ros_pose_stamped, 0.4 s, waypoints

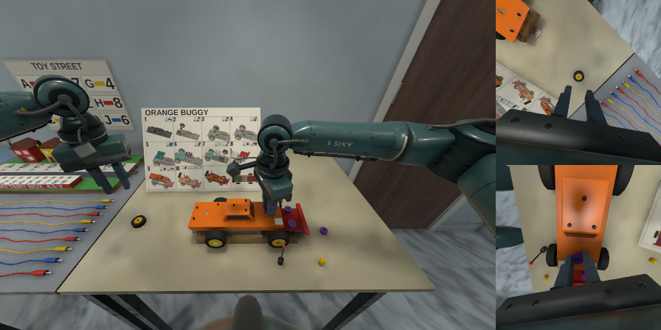R 408 -55 93, -1 -1 -100, 95 31 -1, 19. L 419 320 160, 0 0 -100, -44 90 0, 27. Base. Head 0 35. Camera 117 0 433, 82 0 -57, 0 -100 0
right_pose: {position: {x: 0.4077, y: -0.0548, z: 0.0931}, orientation: {x: 0.588, y: 0.809, z: -0.008, w: 0.001}}
right_gripper: {position: 0.0187}
left_pose: {position: {x: 0.4189, y: 0.3200, z: 0.1601}, orientation: {x: 0.227, y: -0.974, z: 0.000, w: 0.001}}
left_gripper: {position: 0.0266}
base: {forward: 0.0000, left: 0.0000, turn_left: 0.000}
head: {pan: 0.001, tilt: 0.610}

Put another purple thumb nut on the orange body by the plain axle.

right_pose: {position: {x: 0.4083, y: -0.0529, z: 0.0920}, orientation: {x: 0.895, y: 0.446, z: -0.006, w: 0.003}}
right_gripper: {position: 0.0101}
left_pose: {position: {x: 0.4190, y: 0.3204, z: 0.1595}, orientation: {x: 0.227, y: -0.974, z: 0.000, w: 0.001}}
head: {pan: 0.004, tilt: 0.610}
